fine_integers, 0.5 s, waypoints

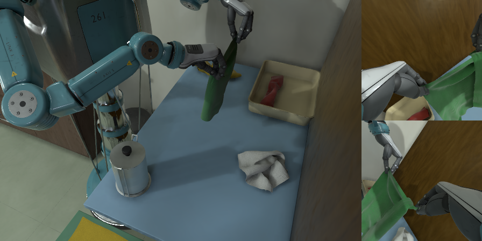R 461 61 1142, 21 46 -87, 61 63 48, 0, tips 13 46 124, 22 49 125, 4 48 126. L 407 268 1143, 20 -23 -95, -97 -16 -17, 0, tips 16 -40 125, 22 -51 126, 6 -47 124. Base. Camera 791 -495 1582, -45 55 -70, 77 63 0
46055,6121,114184,10664,28047,8053,0,1283,4627,12426,2234,4940,12542,383,4763,12567,40694,26804,114310,23135,-20033,4770,0,1614,-4015,12525,2173,-5124,12596,619,-4742,12424,0,0,0

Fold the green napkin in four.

45900,6237,114178,7166,28517,10743,0,1794,7257,11207,1876,2959,11542,505,3754,11991,40676,26742,114319,23032,-20062,4813,0,1852,-6954,11161,1880,-3039,11601,492,-3944,11973,-1,7,4
